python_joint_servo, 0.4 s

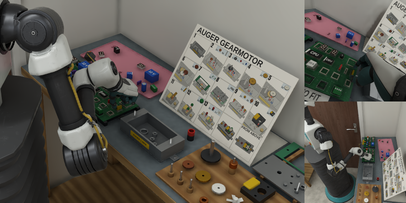R joints -20 21 123 -7 -73 65, 345 -347 46, 15 14 -98, 66 -75 -1, 13, tips 15 28 125, 15 67 126, 6 43 71, -10 41 62, -21 39 57. Torso joints 447. Base. Camera -1026 -463 1039, 81 0 -58, 5 -100 6
arm.servo_j([-0.352, 0.359, 2.146, -0.127, -1.280, 1.138])
arm.gripper.move(0.013)
arm.move_thumb(0.015, 0.028, 0.125)
arm.move_index(0.015, 0.067, 0.126)
arm.move_middle(0.006, 0.043, 0.071)
arm.move_ring(-0.010, 0.041, 0.062)
arm.move_little(-0.021, 0.039, 0.057)
torso.move(0.447)
base.move(0.000, 0.000, 0.000)

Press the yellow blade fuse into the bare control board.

arm.servo_j([-0.262, 0.199, 2.163, -0.289, -1.463, 0.929])
arm.gripper.move(0.014)
arm.move_thumb(0.015, 0.027, 0.125)
arm.move_middle(0.006, 0.043, 0.074)
arm.move_ring(-0.010, 0.041, 0.064)
arm.move_little(-0.021, 0.039, 0.059)
base.move(0.000, 0.000, -0.001)
